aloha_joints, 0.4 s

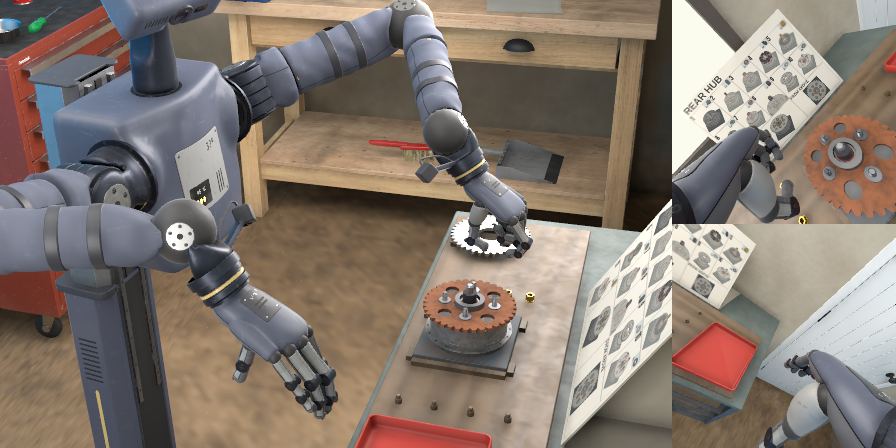R joints 5 107 4 118 -90 58 -147, 468 -396 1105, 0 0 -100, 100 0 0, 96, tips 15 -12 123, 21 106 124, 4 106 125, -13 107 122, -28 104 102. L joints 113 44 -119 111 64 -54 70, 567 164 997, 1 1 -100, -99 14 -1, 18, tips 17 -24 106, 17 -69 108, 7 -43 74, -10 -40 66, -21 -39 60. Torso joints 693. Base. Camera 939 -1207 1826, -38 79 -48, 91 42 -4
[1.968, 0.774, -2.080, 1.942, 1.114, -0.951, 1.226, 0.18, 0.017, -0.024, 0.106, 0.017, -0.069, 0.108, 0.007, -0.043, 0.074, -0.010, -0.040, 0.066, -0.021, -0.039, 0.060, 0.088, 1.874, 0.072, 2.059, -1.566, 1.009, -2.558, 1.00, 0.015, -0.012, 0.123, 0.021, 0.106, 0.124, 0.004, 0.106, 0.125, -0.013, 0.107, 0.122, -0.028, 0.104, 0.102, 0.693, 0.000, 0.000, 0.000]

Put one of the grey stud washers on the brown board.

[1.949, 0.685, -2.057, 1.999, 1.059, -1.059, 1.439, 0.17, 0.017, -0.024, 0.106, 0.017, -0.070, 0.108, 0.007, -0.043, 0.074, -0.010, -0.040, 0.066, -0.021, -0.039, 0.060, 0.087, 1.875, 0.074, 2.059, -1.564, 1.009, -2.558, 1.00, 0.015, -0.012, 0.123, 0.021, 0.106, 0.124, 0.004, 0.106, 0.125, -0.013, 0.107, 0.122, -0.028, 0.104, 0.102, 0.693, 0.000, 0.000, 0.000]
